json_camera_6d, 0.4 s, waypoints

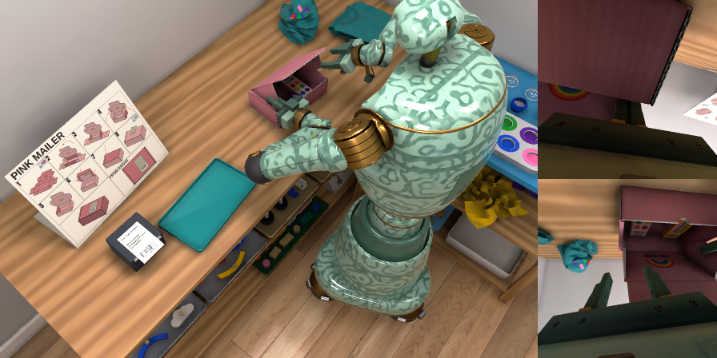R 203 -406 1649, -64 -12 76, -52 80 -31, 56. L 9 -270 1651, -72 -54 44, -69 63 -37, 2. Base. Camera 1341, 0 -54 -84
{"right": {"position": [0.203, -0.406, 1.649], "rotation": [0.572, 0.590, 0.569, -0.516, 0.799, -0.309], "gripper": 0.056}, "left": {"position": [0.009, -0.270, 1.651], "rotation": [0.078, 0.563, 0.823, -0.686, 0.629, -0.366], "gripper": 0.002}, "base": [0.000, 0.000, 0.000]}

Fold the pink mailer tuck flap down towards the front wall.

{"right": {"position": [0.205, -0.424, 1.615], "rotation": [0.748, 0.360, 0.558, -0.273, 0.933, -0.236], "gripper": 0.056}, "left": {"position": [0.009, -0.270, 1.651], "rotation": [0.081, 0.559, 0.825, -0.687, 0.631, -0.360], "gripper": 0.000}, "base": [0.000, 0.000, 0.000]}
